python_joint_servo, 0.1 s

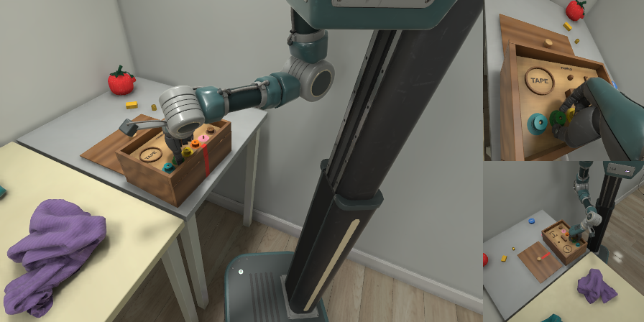R joints -17 7 -27 112 -38 -99 95, 309 -144 100, -1 0 -100, 32 -95 0, 12, tips 15 28 124, 15 65 126, 7 45 63, -10 42 56, -22 42 51. Torso joints 902. Base. Camera 190 375 550, -8 -74 -67, -100 8 3
arm.servo_j([-0.294, 0.127, -0.473, 1.960, -0.668, -1.727, 1.652])
arm.gripper.move(0.012)
arm.move_thumb(0.015, 0.028, 0.124)
arm.move_index(0.015, 0.065, 0.126)
arm.move_middle(0.007, 0.045, 0.063)
arm.move_ring(-0.010, 0.042, 0.056)
arm.move_little(-0.022, 0.042, 0.051)
torso.move(0.902)
base.move(0.000, 0.000, 0.000)

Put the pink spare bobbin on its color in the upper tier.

arm.gripper.move(0.017)
arm.move_thumb(0.015, 0.025, 0.124)
arm.move_index(0.015, 0.070, 0.126)
arm.move_middle(0.006, 0.044, 0.068)
arm.move_ring(-0.010, 0.041, 0.060)
arm.move_little(-0.021, 0.039, 0.055)
